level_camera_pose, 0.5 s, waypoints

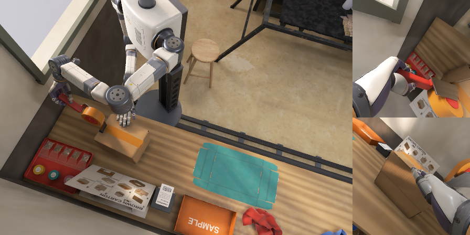R -208 1297 536, -4 93 -36, -10 -36 -93, 30, tips 55 104 75, 27 144 97, 4 153 102, -18 145 97, -40 123 85. L -479 1043 504, 29 78 -56, 86 -46 -20, 16, tips 10 -30 123, 18 -60 125, 4 -63 127, -12 -55 120, -27 -56 109. Base. Camera 2241, 6 92 38, 100 -6 0
R448824384496593464490464407030t500500500i500500500m500500500r500500500l500500500 L380761376529578444586454480016t500500500i500500500m500500500r500500500l500500500 B500500500

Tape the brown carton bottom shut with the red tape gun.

R448827385497595469490469405015i500498502m499486514r500498502 L377760381543566438566430471001t514462483i502522491m500515493r500503499
